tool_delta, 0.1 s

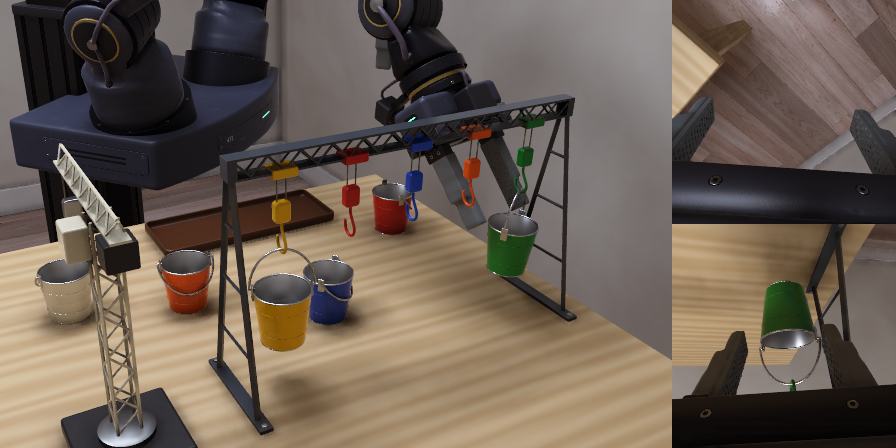R 164 319 691, 43 77 -48, 74 1 67, 60. L 92 269 1113, 0 100 0, 33 0 94, 110. Camera 426, 1 44 90, 100 -2 0

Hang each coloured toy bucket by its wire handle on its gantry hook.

R515500477497502497512 L500500500500500500500
